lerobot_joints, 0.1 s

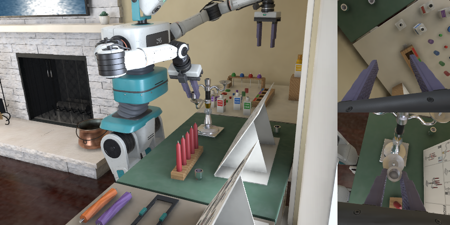R joints 95 55 -92 132 -78 57 -15, 330 -51 1020, 0 55 -83, 100 0 0, 28. L joints 122 50 -111 53 -76 106 -112, 520 480 1159, 0 0 -100, -92 39 0, 70. Torso joints 399. Base. Camera 857 -1291 1426, -44 83 -34, 89 45 -5
{"right_j1.pos": 94.9, "right_j2.pos": 54.6, "right_j3.pos": -92.4, "right_j4.pos": 132.0, "right_j5.pos": -78.3, "right_j6.pos": 56.7, "right_j7.pos": -15.5, "right_grip.pos": 22, "left_j1.pos": 122.4, "left_j2.pos": 50.1, "left_j3.pos": -110.8, "left_j4.pos": 53.2, "left_j5.pos": -76.4, "left_j6.pos": 106.2, "left_j7.pos": -111.6, "left_grip.pos": 54, "t1.pos": 398.5, "forward.pos": 0.0, "left.pos": 0.0, "turn_left.pos": 0.0}

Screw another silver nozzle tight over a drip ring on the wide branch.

{"right_j1.pos": 94.7, "right_j2.pos": 54.7, "right_j3.pos": -92.2, "right_j4.pos": 132.1, "right_j5.pos": -78.3, "right_j6.pos": 56.2, "right_j7.pos": -15.4, "right_grip.pos": 14, "left_j1.pos": 122.4, "left_j2.pos": 50.1, "left_j3.pos": -110.8, "left_j4.pos": 53.3, "left_j5.pos": -76.4, "left_j6.pos": 106.2, "left_j7.pos": -111.6, "left_grip.pos": 54, "t1.pos": 398.6, "forward.pos": -0.1, "left.pos": 0.0, "turn_left.pos": 0.0}
